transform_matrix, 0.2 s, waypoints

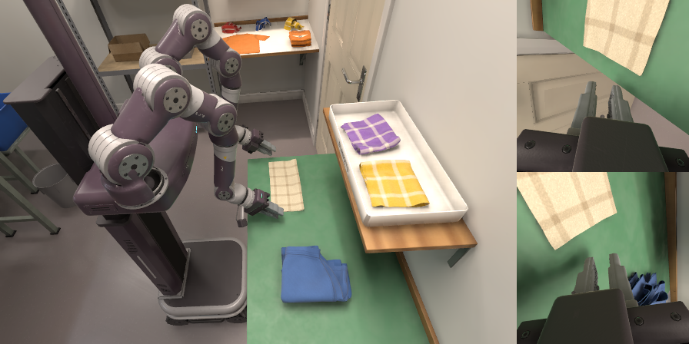R 391 -49 810, 76 -3 -65, 65 -12 75, 18. L 384 285 804, 78 1 -62, -62 0 -78, 19. Base. Camera 371 -630 1653, -4 68 -73, 100 -2 -7
right matrix: 0.102 0.646 0.757 0.391 0.992 -0.122 -0.029 -0.049 0.074 0.754 -0.653 0.810; gripper: 0.018
left matrix: 0.006 -0.620 0.784 0.384 -1.000 0.000 0.008 0.285 -0.005 -0.784 -0.620 0.804; gripper: 0.019
base: 0.000 0.000 0.000

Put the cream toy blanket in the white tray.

right matrix: 0.177 0.654 0.736 0.391 0.978 -0.203 -0.055 -0.046 0.114 0.729 -0.675 0.818; gripper: 0.023
left matrix: 0.006 -0.647 0.762 0.383 -1.000 0.004 0.011 0.290 -0.010 -0.762 -0.647 0.813; gripper: 0.022
